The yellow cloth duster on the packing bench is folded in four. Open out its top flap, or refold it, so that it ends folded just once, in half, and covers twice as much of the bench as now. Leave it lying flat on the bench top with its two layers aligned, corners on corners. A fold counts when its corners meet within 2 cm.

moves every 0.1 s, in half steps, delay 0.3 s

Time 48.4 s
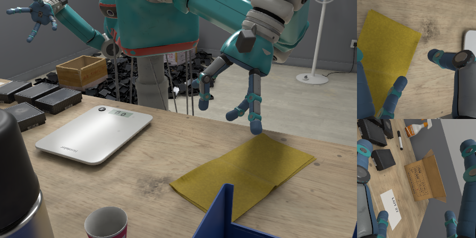C527 R377548529500510401408461496126t500427623i572500623m500572623r428500623e420592613 L513557370454587480420450466042t500528623i594500610m500472623r406500610e554546441

hold
hold
hold
hold
hold
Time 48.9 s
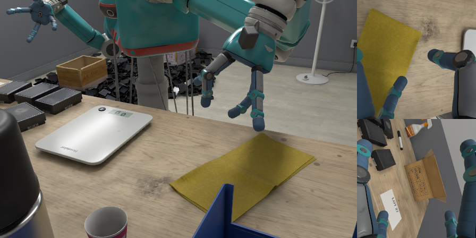C527 R377548529500510401408461496126t500427623i572500623m500572623r428500623e420592613 L513557371454587481420450466042t500528623i594500610m500472623r406500610e554545442

hold
hold
hold
hold
hold
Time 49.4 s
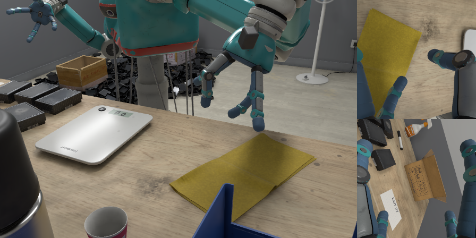C527 R377548529500510401408461496126t500427623i572500623m500572623r428500623e420592613 L513557371454587481420450466042t500528623i594500610m500472623r406500610e554545442

done
